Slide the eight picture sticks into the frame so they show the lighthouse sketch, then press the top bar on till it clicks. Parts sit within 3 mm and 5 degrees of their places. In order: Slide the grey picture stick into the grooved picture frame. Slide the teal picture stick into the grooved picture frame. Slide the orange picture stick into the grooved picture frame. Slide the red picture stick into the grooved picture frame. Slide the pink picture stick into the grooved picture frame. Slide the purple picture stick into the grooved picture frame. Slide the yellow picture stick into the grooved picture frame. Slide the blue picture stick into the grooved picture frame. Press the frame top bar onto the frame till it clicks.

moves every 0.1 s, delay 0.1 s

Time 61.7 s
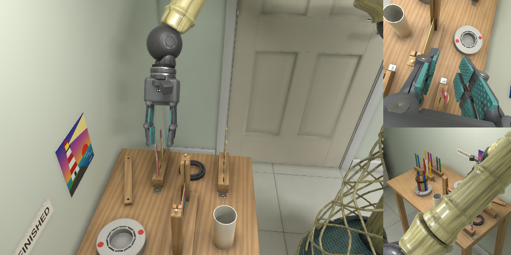C537 R482617401495584445401501511036e550493497

R488521528485500501500e497553557
R491533520489500501500
R495534510494500501500
R499525502
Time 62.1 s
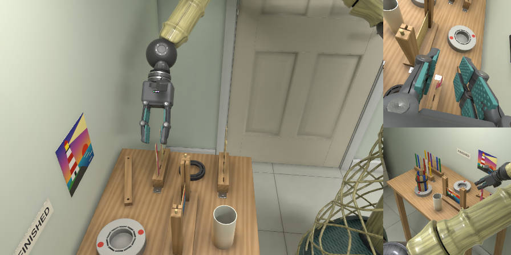C537 R477628412493571430401501511036e549515521

R501512498499501500500
hold
R501500500500500500500
hold
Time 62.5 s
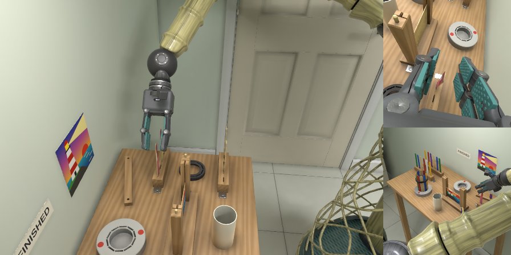C537 R477633412492570429401501512036e548522524

hold
hold
R501499499
R501499498
